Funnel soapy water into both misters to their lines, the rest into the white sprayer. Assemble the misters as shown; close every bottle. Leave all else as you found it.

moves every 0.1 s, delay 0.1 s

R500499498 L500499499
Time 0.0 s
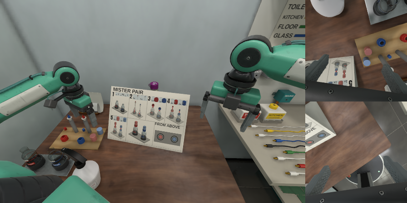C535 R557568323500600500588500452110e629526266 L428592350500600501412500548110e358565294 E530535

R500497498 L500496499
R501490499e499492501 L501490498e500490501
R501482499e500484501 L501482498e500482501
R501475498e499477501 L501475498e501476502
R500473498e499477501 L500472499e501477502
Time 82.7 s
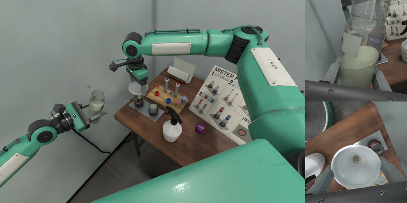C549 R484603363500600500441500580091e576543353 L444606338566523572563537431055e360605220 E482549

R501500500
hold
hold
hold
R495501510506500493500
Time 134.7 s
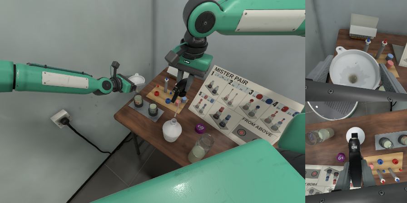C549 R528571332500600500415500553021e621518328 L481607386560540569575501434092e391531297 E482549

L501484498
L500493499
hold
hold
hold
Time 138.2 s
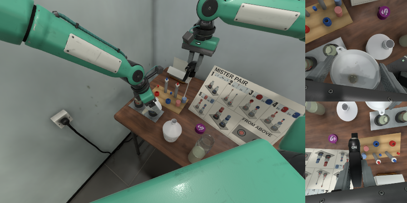C549 R542572361500600500415500553021e627525325 L508608343541590514533500406091e429495295 E482549

L539487483503500493500
L538487483502500493500
L538486483502500492500
L538487483503500492500
L536489484503500493500
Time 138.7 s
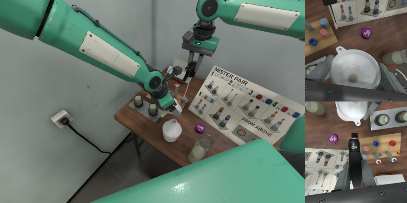C549 R542572361500600500415500553021e627525325 L528601336552583518533500406091e439490293 E482549

L525499490
L513509497501500498500
L505512501
L503509501
L503504501
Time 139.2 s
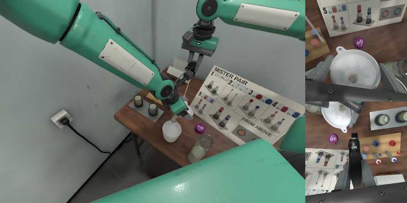C549 R542572361500600500415500553021e627525325 L538603333556580520533500406091e449491293 E482549

L503503499
L502503499500500499500
L501502499500500498500
L497500499502500493500
L493499496505500487500
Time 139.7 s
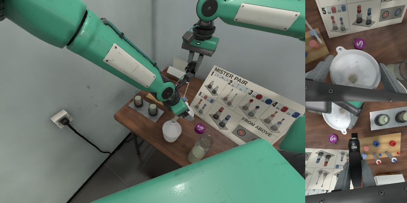C549 R542572361500600500415500553021e627525325 L539605334558579520533500406091e450493295 E482549

L488499494506500481500
L485499493507500479500e446534519
L488499495505500486500e458529514
hold
hold
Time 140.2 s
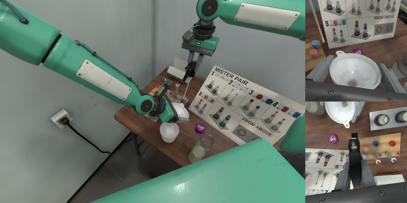C549 R542572361500600500415500553021e628524325 L534604332577558528534500406091e433502300 E482549

hold
hold
hold
L498492499
L500485499
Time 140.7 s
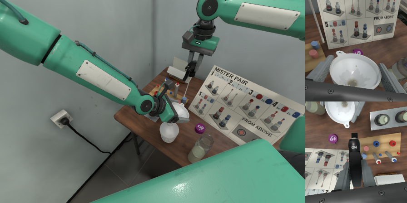C549 R542572361500600500415500553021e627524325 L534604332576558527534500406091e432503301 E482549

L500481498
L497483499499500501500
L484494506497500507500
L471507513496500513500
L463514516495500516500
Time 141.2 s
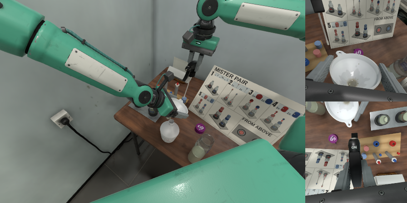C549 R542572361500600500415500553021e627524325 L530599334572564526534500406091e429498297 E482549

L462514516494500517500
L462514515494500518500
L462514515495500518500
L462513514495500517500
L464512514495500516500
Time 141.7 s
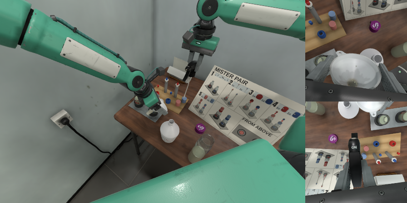C549 R542572361500600500415500553021e627524325 L511607342549585518533500406091e427495295 E482549

L477507509496500511500
L491502502
hold
hold
L515494492503500494500
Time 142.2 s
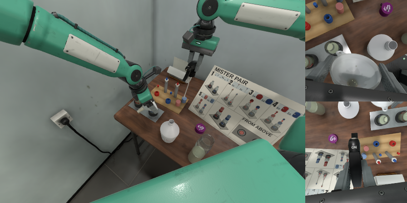C549 R542572361500600500415500553021e627524325 L503610345538591513533500406091e428495295 E482549

L530488485505500488500
L537485481506500485500
L537485481506500484500
L537485482505500484500
L536485482505500484500
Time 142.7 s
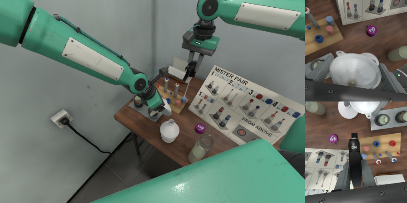C549 R542572361500600500415500553021e627524325 L519604338557579521533501406091e429494295 E482549

L536484482506501485500
L534486482506501486500
L524498488503500491500
L513509496501500496500
L506512501
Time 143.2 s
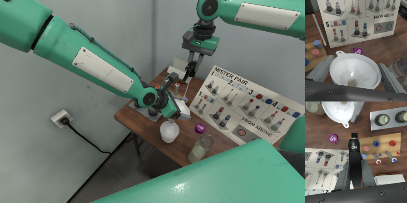C549 R542572361500600500415500553021e627524325 L535600332572564527533501406091e435494296 E482549

L503508501
L503505500
L503503499
L502503500500500499500
L501502500501500498500
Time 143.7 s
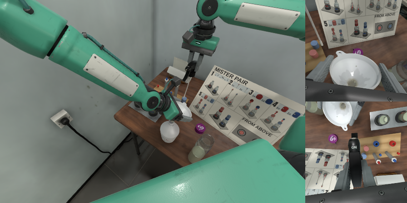C549 R542572361500600500415500553021e627524325 L537603332573563526533501406091e438498298 E482549

L497500498503500493500
L492498495505500487500
L487498493506500481500e443551517
L486498493506501480500e434565515
L489499496504501486500
